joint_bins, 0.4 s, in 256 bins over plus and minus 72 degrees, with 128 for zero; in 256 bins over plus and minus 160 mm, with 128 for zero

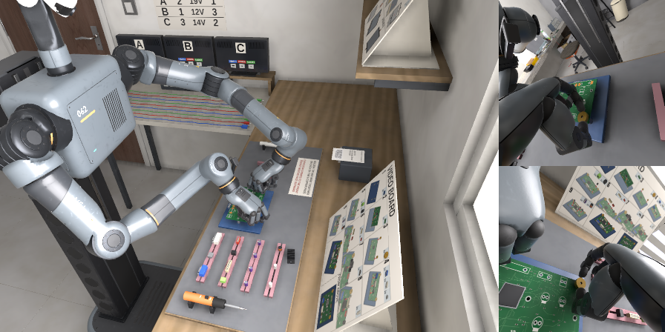R joints 27 10 -60 92 -9 -90 84, 515 35 844, 1 0 -100, 95 -30 1, 10, tips 17 27 108, 25 62 109, 6 45 63, -14 43 57. L joints 52 45 -61 76 105 -89 -108, 516 180 843, 0 -1 -100, 80 60 0, 9, tips 18 -28 108, 25 -61 110, 6 -45 64, -14 -43 56. Torso joints 712. Base. Camera 753 -690 1653, -24 75 -61, 96 26 -6

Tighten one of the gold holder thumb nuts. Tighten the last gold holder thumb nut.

137 157 123 144 168 175 66 38 128 127 128 128 131 128 128 128 133 128 127 132 110 151 135 158 124 178 195 37 128 129 128 129 122 128 128 129 135 128 130 135 128 128 128 128
